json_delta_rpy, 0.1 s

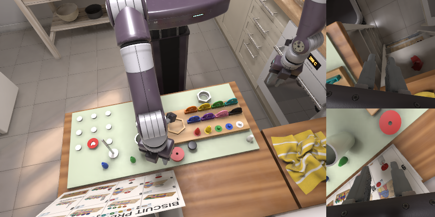R 614 -181 141, 5 -1 -100, 52 85 2, 38. L 389 343 117, -12 0 -99, 57 82 -6, 22. Base. Camera 824 -169 776, -53 5 -85, 19 98 -6

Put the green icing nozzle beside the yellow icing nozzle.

{"right": {"position": {"x": -4.2, "y": -24.9, "z": -6.7}, "rotation": {"roll": 0.3, "pitch": 0.5, "yaw": -2.9}}, "left": {"position": {"x": 0.0, "y": -0.3, "z": 0.1}}}
